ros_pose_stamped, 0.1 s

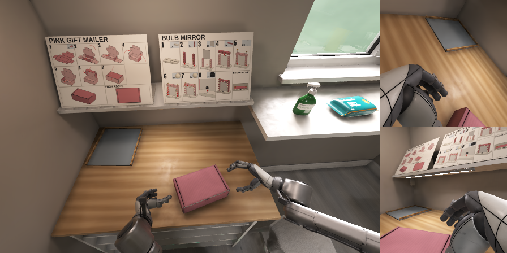R 490 -177 906, 2 76 -64, 83 35 43, 72, tips 11 7 134, 25 95 136, 7 94 136, -11 95 131. L 410 130 908, 64 -56 -52, -35 -82 45, 63, tips 12 -11 134, 25 -90 135, 7 -91 135, -11 -91 131. Base. Head 2 45. Camera 134 2 1574, 71 3 -70, 4 -100 0
right_pose: {position: {x: 0.4897, y: -0.1770, z: 0.9059}, orientation: {x: -0.431, y: -0.798, z: -0.375, w: 0.192}}
right_gripper: {position: 0.0718}
right_thumb: {thumb_x: 0.0114, thumb_y: 0.0066, thumb_z: 0.1340}
right_index: {index_x: 0.0246, index_y: 0.0947, index_z: 0.1357}
right_middle: {middle_x: 0.0065, middle_y: 0.0945, middle_z: 0.1359}
right_ring: {ring_x: -0.0112, ring_y: 0.0954, ring_z: 0.1313}
left_pose: {position: {x: 0.4097, y: 0.1303, z: 0.9076}, orientation: {x: 0.869, y: -0.070, z: 0.394, w: 0.292}}
left_gripper: {position: 0.0635}
left_thumb: {thumb_x: 0.0121, thumb_y: -0.0110, thumb_z: 0.1337}
left_index: {index_x: 0.0246, index_y: -0.0902, index_z: 0.1353}
left_middle: {middle_x: 0.0067, middle_y: -0.0912, middle_z: 0.1348}
left_ring: {ring_x: -0.0112, ring_y: -0.0910, ring_z: 0.1313}
base: {forward: 0.0000, left: 0.0000, turn_left: 0.000}
head: {pan: 0.040, tilt: 0.780}

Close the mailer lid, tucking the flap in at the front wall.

finished: true
